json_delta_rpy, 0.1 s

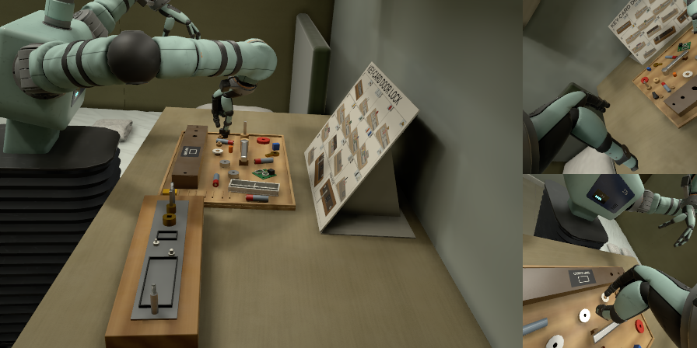R 486 -205 942, -4 -1 -100, -49 87 1, 10, tips 12 24 104, 13 55 105, 5 36 62. L 383 132 1068, 0 0 -100, -100 0 0, 81, tips 13 10 103, 18 -89 104, 3 -90 105. Base. Camera 411 -1320 1327, 14 90 -41, 99 -13 5

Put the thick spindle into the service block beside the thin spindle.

{"right": {"position": {"x": 9.5, "y": 25.6, "z": -1.5}, "rotation": {"roll": -0.1, "pitch": -0.4, "yaw": -4.5}}, "left": {"position": {"x": 0.1, "y": 0.4, "z": -0.1}}}
